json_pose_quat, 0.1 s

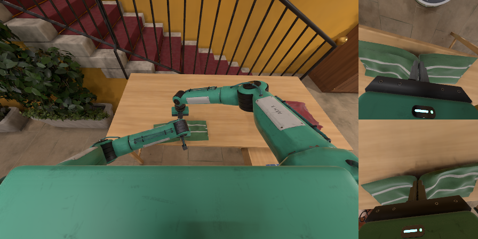R 583 -5 871, -14 0 -99, 5 -100 0, 2. L 459 -8 872, 22 1 -97, -5 100 0, 4. Base. Head 0 57. Camera 126 0 1606, 54 0 -84, 0 -100 0
{"right": {"position": [0.583, -0.005, 0.871], "rotation": [0.000, 0.997, 0.025, -0.068], "gripper": 0.002}, "left": {"position": [0.459, -0.008, 0.872], "rotation": [0.112, -0.023, 0.993, 0.001], "gripper": 0.004}, "base": [0.000, 0.000, 0.000], "head": [0.002, 1.001]}

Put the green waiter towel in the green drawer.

{"right": {"position": [0.584, -0.005, 0.890], "rotation": [0.001, 0.997, 0.025, -0.070]}, "left": {"position": [0.459, -0.008, 0.891], "rotation": [0.111, -0.023, 0.994, 0.001], "gripper": 0.000}, "head": [0.002, 0.999]}
